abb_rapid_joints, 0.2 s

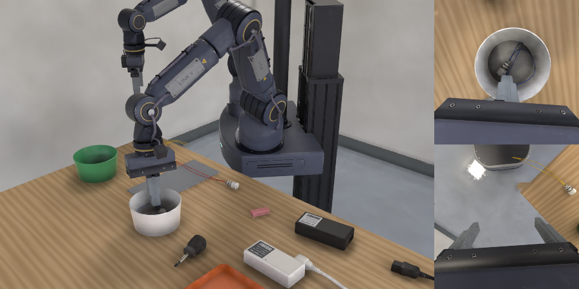R joints -38 35 -4 83 -15 74 40, 445 10 941, 0 0 -100, 0 100 0, 110. L joints 39 20 0 88 -29 58 -98, 374 557 846, -5 16 -99, 95 31 0, 0. Torso joints 399. Camera 283 1571 1474, -5 -90 -43, -100 7 -2
T_ROB_R: MoveAbsJ [-37.5,35.2,-3.5,82.9,-15.0,74.2,40.0], vmax, fine, tool0;
T_ROB_R: g_MoveTo 110.0;
T_ROB_L: MoveAbsJ [38.7,20.5,0.1,87.8,-29.2,58.4,-97.6], vmax, fine, tool0;
T_ROB_L: g_MoveTo 0.0;
Set_torso [398.9];

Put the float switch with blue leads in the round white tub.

T_ROB_L: MoveAbsJ [44.1,22.1,2.3,84.8,-20.4,59.6,-105.8], vmax, fine, tool0;
